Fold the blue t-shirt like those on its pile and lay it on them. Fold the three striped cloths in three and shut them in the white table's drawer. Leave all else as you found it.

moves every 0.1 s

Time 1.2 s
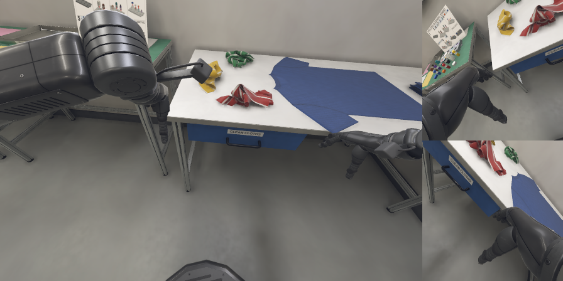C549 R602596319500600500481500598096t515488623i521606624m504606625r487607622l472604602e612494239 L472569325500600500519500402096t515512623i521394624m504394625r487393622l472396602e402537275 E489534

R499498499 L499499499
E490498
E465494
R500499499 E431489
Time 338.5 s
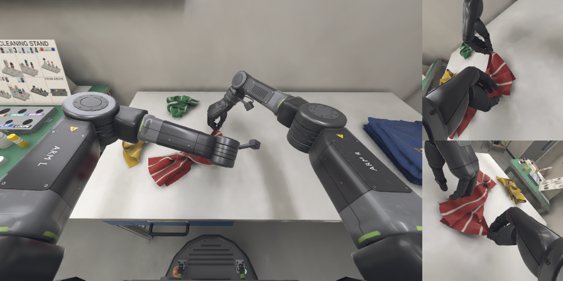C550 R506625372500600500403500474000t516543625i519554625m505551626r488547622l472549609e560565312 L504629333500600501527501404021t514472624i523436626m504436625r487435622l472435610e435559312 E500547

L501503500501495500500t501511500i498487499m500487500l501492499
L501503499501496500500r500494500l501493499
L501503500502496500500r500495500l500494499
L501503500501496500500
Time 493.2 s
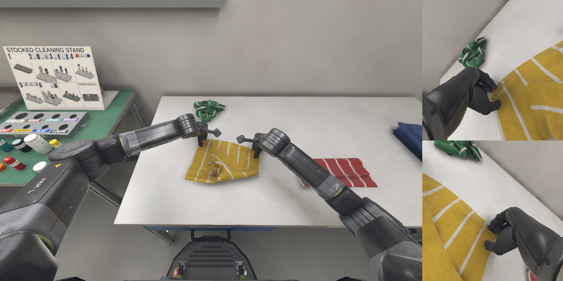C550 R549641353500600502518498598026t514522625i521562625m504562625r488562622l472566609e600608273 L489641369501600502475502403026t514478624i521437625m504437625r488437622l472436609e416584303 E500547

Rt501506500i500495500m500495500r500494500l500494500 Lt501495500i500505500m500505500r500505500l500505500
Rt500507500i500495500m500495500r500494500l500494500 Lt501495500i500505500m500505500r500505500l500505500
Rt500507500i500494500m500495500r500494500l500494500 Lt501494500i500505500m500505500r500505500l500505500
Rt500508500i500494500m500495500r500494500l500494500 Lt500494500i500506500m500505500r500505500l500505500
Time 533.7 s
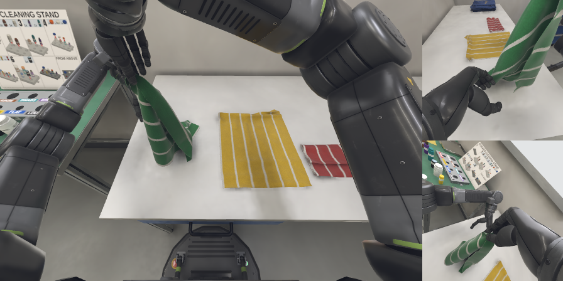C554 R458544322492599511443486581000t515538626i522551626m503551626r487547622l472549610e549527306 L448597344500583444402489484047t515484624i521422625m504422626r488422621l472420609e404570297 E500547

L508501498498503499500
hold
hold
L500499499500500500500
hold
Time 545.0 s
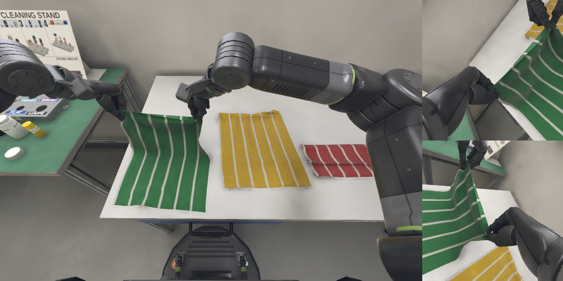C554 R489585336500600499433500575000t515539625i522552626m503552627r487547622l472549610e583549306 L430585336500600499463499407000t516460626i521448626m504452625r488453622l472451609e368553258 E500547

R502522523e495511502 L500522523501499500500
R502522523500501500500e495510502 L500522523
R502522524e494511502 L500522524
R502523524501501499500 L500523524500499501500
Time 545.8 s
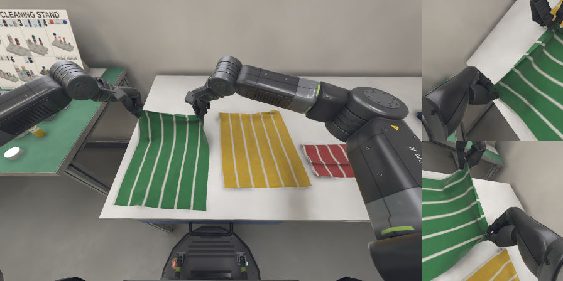C554 R489604356500600499435500576000t515539625i522552626m503552627r487547622l472549610e578558307 L430603357500600500466500406000t516460626i521448626m504452625r488453622l472451609e375560271 E500547

R502518519 L500518518500499500500e509505512
R503517518 L500518517
R502517517500501500500 L500516517501499501500
R502517516 L499517516501499501500
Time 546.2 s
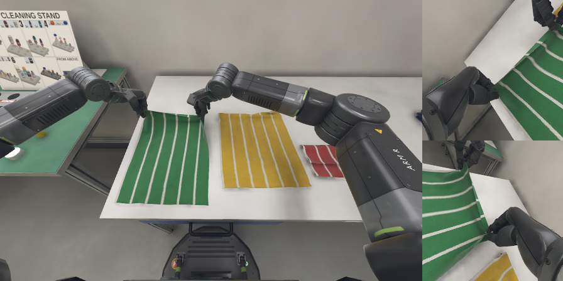C554 R489611364499600499437500578000t515539625i522552626m503552627r487547622l472549610e574562308 L430611365500600499467500405000t516460626i521448626m504452625r488453622l472451609e379562276 E500547

R502516516501501499500 L499516516
R502515516501502499500 L500516515500499500500
R502513513 L500514513
R502510509 L499510509
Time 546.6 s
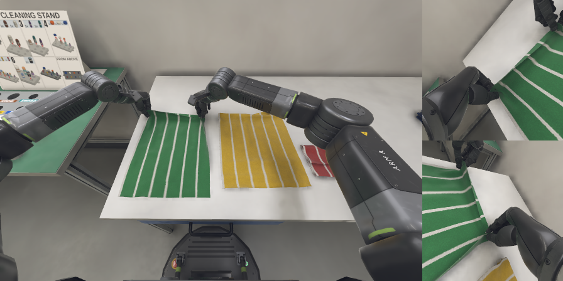C554 R489618371500600499438501579000t515539625i522552626m503552627r487547622l472549610e570565308 L430617371501600499469500405000t516460626i521448626m504452625r488453622l472451609e383565280 E500547

R503505505 L499505504
L500502500
hold
hold
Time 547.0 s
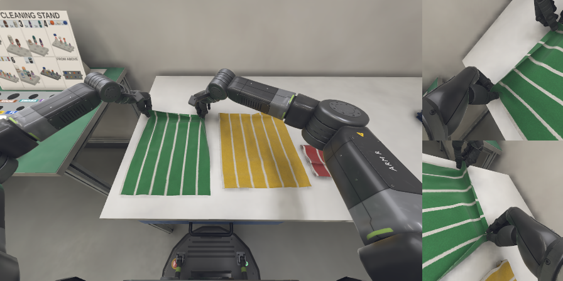C554 R489619372500600499438500579000t515539625i522552626m503552627r487547622l472549610e569566308 L430618373501600500469500405000t516460626i521448626m504452625r488453622l472451609e384566281 E500547

L499501499500500501500
hold
hold
L500500499
R502500500499499500500 L500500499499500500500
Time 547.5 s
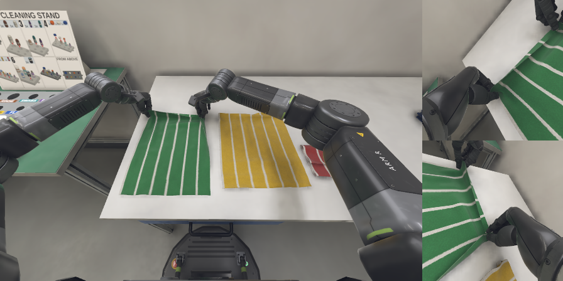C554 R489619372500600499438500579000t515539625i522552626m503552627r487547622l472549610e569566308 L430618373500600500469500405000t516460626i521448626m504452625r488453622l472451609e384566281 E500547

R503500500497497500500 L500500500497500500500
R503500501495494501500 L500500501494500500500
R503500501494492501500 L499501501492500501500
R503501501494492501500 L499501501491501501500
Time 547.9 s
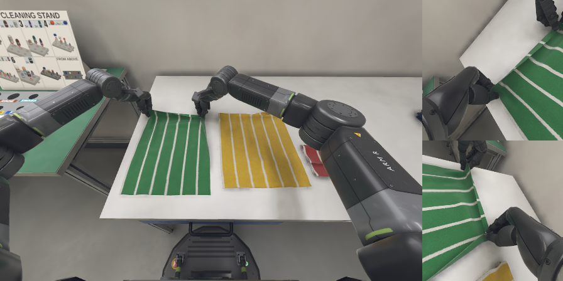C554 R489619372499600493433504574000t515539625i522552626m503552627r487547622l472549610e567567308 L430618373500600492470492405000t516460626i521448626m504452625r488453622l472451609e386565284 E500547

R504501500494492500500 L499501500491501500500
R504501500494492500500 L499500501492500500500
R503500500494492501500 L499500501492500501500
R504501501493492501500 L500501501492500501500
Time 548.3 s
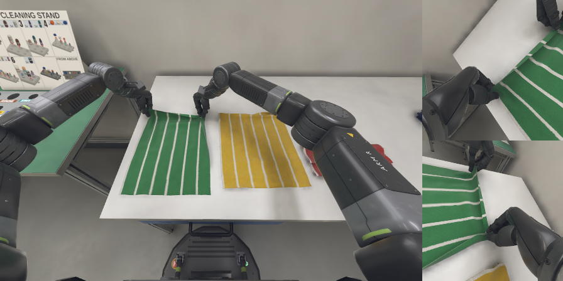C554 R489619372498599484425509565000t515539625i522552626m503552627r487547622l472549610e563567308 L430618373500598480469481407000t516460626i521447626m504452625r488453622l472451609e391565289 E500547

R504501501493492500500 L500501500491500500500
R504501500495493500500 L499501500493501500500
R503500500497495500500 L499500500495501500500
hold
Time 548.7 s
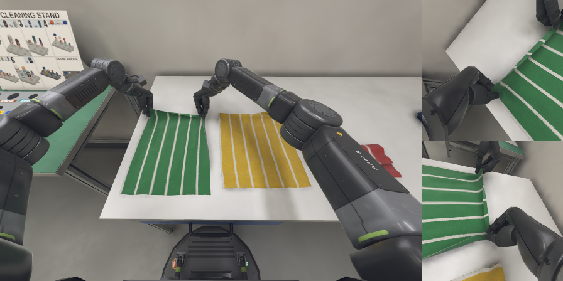C554 R490619373499597476418513556000t515539625i522552626m503552627r487547622l472549610e556567309 L430619374501595470469471409000t516460626i521447626m504452625r488453622l472451609e396564293 E500547

hold
L499500498500500501500
hold
L499501499
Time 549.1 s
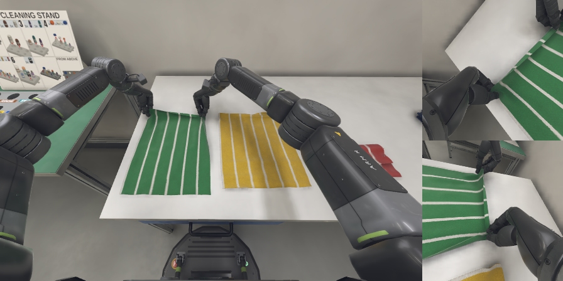C554 R490619373499597476418514556000t515539625i522552626m503552627r487547622l472549610e555567309 L430618374500595469469471410000t516460626i521447626m504452625r488453622l472451609e396564293 E500547

hold
hold
Rt501507498i499496499m501501499r499505501l498505501 L499501499t500493498i499503499m500498500r499495501l499495501
R504501499500499500500t500492500i500511501m501512500r499514501l497516502 L499500500t499509500i500489501m500488500r499486501l497483502
R504501500t500479499i499522500m501522499r498530502l500529500 L499500501t499520499i500479500m500473500r498470502l499474501
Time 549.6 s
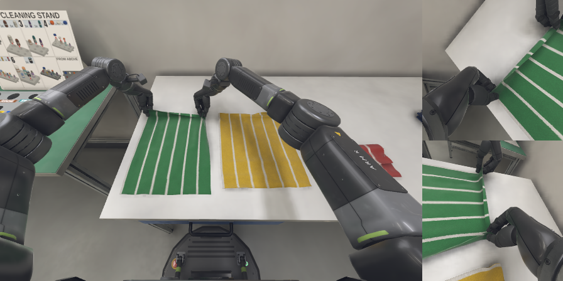C554 R490619373500597476418514555002t515538625i522554627m504557627r487553623l470555611e555567309 L430619374500595469469470410000t515461626i521446627m504448625r487447622l471444611e396564293 E500547

R503500501500499500500t500477499i499524499m500518499r501521500l501522499 L500500502499500500500t500523499i500476499m501477501r500479500l502477499
R501499501m500513499r502510498 L501500503t500517499m501487500r501489498
R502499501500499500500r501506498l501506499 L502499504499500500500t500508499m500493499r501494498l501494499
R502498501t500498500r500505499l501504499 L501499503499500500500i500498499
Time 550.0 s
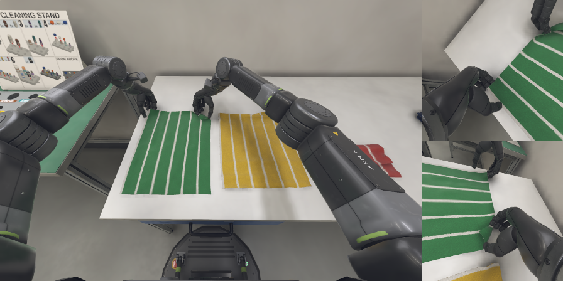C554 R491619374500597475417514554047t515516624i521578626m504577625r487576622l472579610e553566309 L430619376500595467469469410046t515484624i521422626m504424625r487424622l472420610e399564295 E500547

R502498501500499501500m500501500 L501498503499500500500m500497500
R502498501501499501500 L501498504
R503498502502500500500i500499500 L501497505501500501500
R504497503503501499500 L500497506503500501500
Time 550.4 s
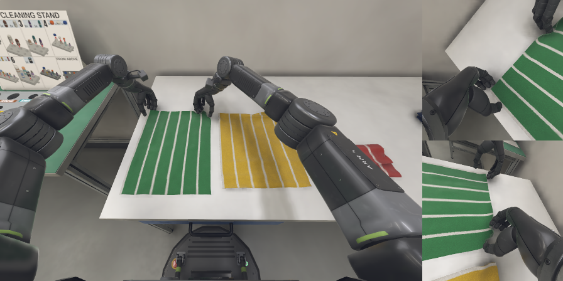C554 R491619375499597476417513554047t515515624i521578626m504577625r487578622l472581609e553566309 L430619378500594467470469410047t515484624i521422625m504422625r487422622l472420610e401563297 E500547

R505496504503501500500 L501496507504500500500
R505495504503501500500 L501496507504500500500
R505495503503501500500 L501496507504500500500
R505493503504503499500 L500492507505500500500e500495501
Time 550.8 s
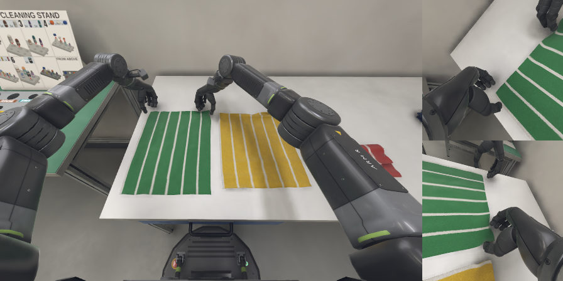C554 R493617378500598481417511555047t515515624i521577626m504577625r487578622l472581609e554566309 L429618381500596472469474409047t515484624i521422625m504422625r487422622l472420610e402563297 E500547

R505489503505505499500 L500488506507500500500
R505483502506506500500e518491501 L501483505510500500500
R505480501507507500500 L502480504511500500500
R505479500508507499500 L501477504512500500500
